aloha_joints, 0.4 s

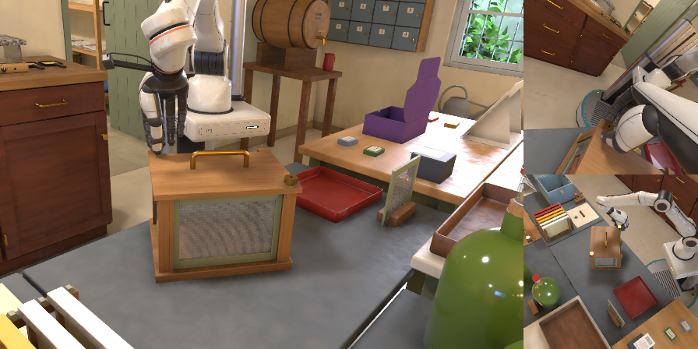R joints 31 40 72 -57 129 114, 491 -323 948, 1 3 -100, -98 18 -1, 19, tips 22 46 176, 29 87 177, 6 86 177, -18 85 173, -39 88 155. Torso joints 496. Base. Camera 1435 -606 1282, -79 48 -38, 49 87 8
[0.534, 0.699, 1.262, -0.994, 2.244, 1.995, 0.14, 0.022, 0.046, 0.176, 0.029, 0.087, 0.177, 0.006, 0.086, 0.177, -0.018, 0.085, 0.173, -0.039, 0.088, 0.155, 0.496, 0.000, 0.000, 0.000]

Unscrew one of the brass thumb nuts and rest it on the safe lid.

[0.406, 0.468, 1.632, -1.073, 1.704, 1.728, 0.03, 0.023, 0.063, 0.171, 0.029, 0.080, 0.175, 0.006, 0.084, 0.176, -0.018, 0.084, 0.173, -0.039, 0.087, 0.155, 0.495, 0.000, 0.000, 0.000]
